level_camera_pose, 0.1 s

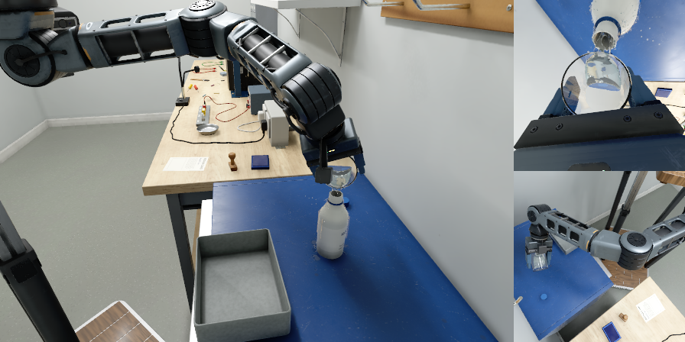R 161 315 545, 37 83 41, -93 35 14, 71. Camera 484, -1 50 87, 100 3 0
R540579386537583541407535514071

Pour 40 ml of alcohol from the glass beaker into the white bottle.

R540578386538581544408535515059
